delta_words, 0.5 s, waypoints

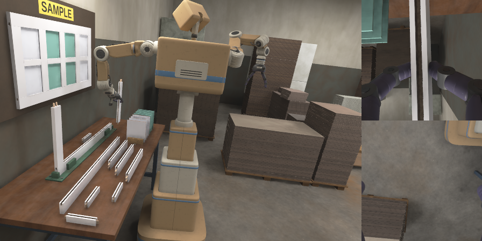R 573 193 1667, 0 100 0, -100 0 -1, 126, tips 0 -74 146, 0 74 147. L -446 459 1780, 12 56 82, -99 2 14, 11, tips 0 14 145, 0 -14 146. Base. Camera 1453, 3 30 95, 99 -11 0

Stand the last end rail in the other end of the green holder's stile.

R left 1 L left 71 up 8 away 14 tipaway 4 close 11t500469482i500543469 B500500500
